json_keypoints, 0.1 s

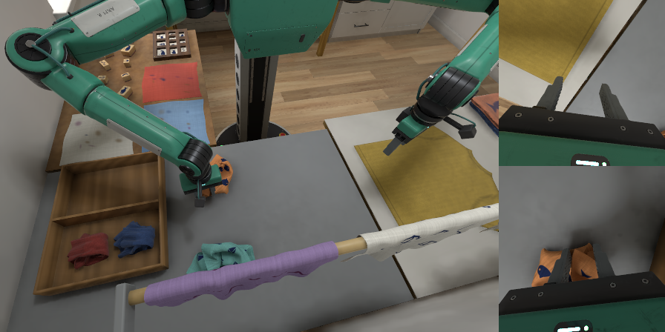R 490 -326 32, 0 0 -100, 8 -100 0, 36. L 535 247 182, -1 0 -100, 35 -94 0, 60. Base. Camera 826 -283 719, -50 15 -85, 24 97 3
{"right": {"points": [489.7, -325.2, 152.0, 487.7, -297.7, 31.9, 492.4, -353.3, 32.1]}, "left": {"points": [535.7, 247.1, 301.9, 548.7, 209.9, 181.8, 520.9, 284.5, 182.1]}, "base": [0.0, 0.0, 0.000]}

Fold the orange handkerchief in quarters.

{"right": {"points": [490.3, -324.4, 152.1, 488.5, -300.4, 32.0, 492.6, -349.2, 32.2]}, "left": {"points": [535.7, 247.1, 301.9, 548.7, 209.8, 181.8, 521.0, 284.4, 182.0]}}
